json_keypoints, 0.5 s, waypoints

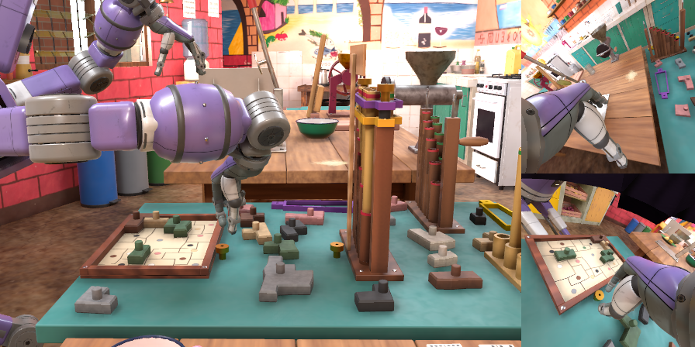R 489 -427 838, -3 1 -100, 1 100 1, 14, tips 15 26 124, 15 67 125, 6 44 74, -10 40 66. L 580 49 1094, 0 0 -100, -100 0 0, 96, tips 15 12 123, 21 -106 124, 4 -106 125, -13 -107 122. Base. Camera 137 -1226 1128, 45 86 -22, 88 -47 -1
{"right": {"points": [492.4, -427.4, 957.7, 488.9, -443.7, 837.7, 489.2, -409.5, 837.9], "thumb": [15.3, 26.3, 124.3], "index": [15.4, 67.2, 125.1], "middle": [6.1, 43.8, 74.0], "ring": [-9.8, 40.5, 65.7]}, "left": {"points": [579.7, 49.3, 1214.1, 521.7, 49.1, 1094.1, 637.7, 49.0, 1094.1], "thumb": [15.1, 12.0, 123.1], "index": [21.1, -105.7, 124.2], "middle": [4.0, -106.2, 125.3], "ring": [-12.5, -106.9, 121.5]}, "base": [0.0, 0.0, 0.000]}

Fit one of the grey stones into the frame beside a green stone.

{"right": {"points": [523.6, -524.9, 955.9, 513.2, -538.8, 835.9, 532.8, -510.7, 835.9], "thumb": [15.5, 26.2, 124.3], "index": [15.2, 67.4, 125.1], "middle": [6.0, 43.8, 74.0], "ring": [-9.8, 40.4, 65.8]}, "left": {"points": [579.9, 48.9, 1214.0, 521.9, 48.7, 1094.0, 637.9, 48.7, 1094.0]}, "base": [0.1, 0.0, 0.000]}
